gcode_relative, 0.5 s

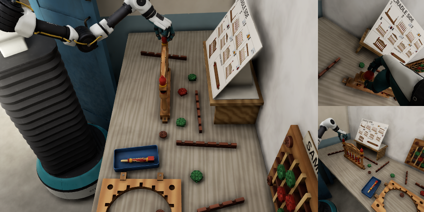R 631 -263 245, -1 0 -100, 74 -67 -1, 30, tips 15 23 124, 24 69 125, 6 68 125, -10 43 56, -22 42 51. Base. Camera 42 -1302 1024, 31 61 -73, 86 -51 -6

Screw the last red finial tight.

G91 G1 X0.2 Y0.4 Z-0.9 A0.1 B-0.1 C59.4 S30.7
M100 (thumb) 0.2 0.9 0.0
M100 (middle) 0.0 1.4 0.0
M100 (ring) 0.3 -1.8 3.2
M100 (little) -0.4 0.0 1.0
